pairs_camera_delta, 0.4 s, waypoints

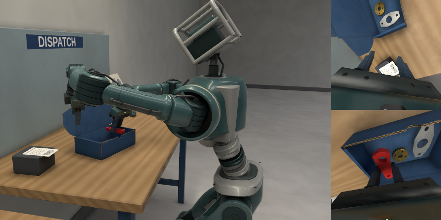R -249 93 1464, -33 87 38, -50 18 -85, 30. L -365 28 1201, -18 80 58, 38 60 -71, 63. Base. Camera 515, 2 -97 -23

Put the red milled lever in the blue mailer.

R: position x=-2 y=+60 z=+15 rotation rx=+0.0 ry=+0.1 rz=-0.1 grip=-30 | L: position x=-3 y=-3 z=-6 rotation rx=+1.2 ry=-1.7 rz=-1.1
